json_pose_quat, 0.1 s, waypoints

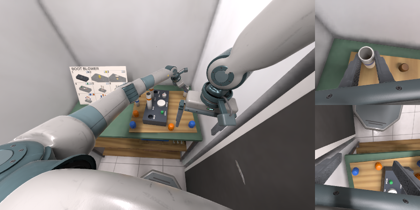R 354 -75 327, 0 0 -100, 0 100 0, 128. L 829 -46 96, 31 -54 -79, -87 -50 0, 32. Camera 130 20 707, 61 16 -78, 26 -97 0
{"right": {"position": [0.354, -0.075, 0.327], "rotation": [0.002, 0.000, -1.000, 0.000], "gripper": 0.128}, "left": {"position": [0.829, -0.046, 0.096], "rotation": [0.164, 0.818, -0.474, 0.282], "gripper": 0.032}}

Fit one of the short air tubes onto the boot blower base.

{"right": {"position": [0.353, -0.074, 0.327], "rotation": [0.001, 0.000, -1.000, 0.000]}, "left": {"position": [0.826, -0.037, 0.157], "rotation": [0.164, 0.818, -0.474, 0.283], "gripper": 0.025}}
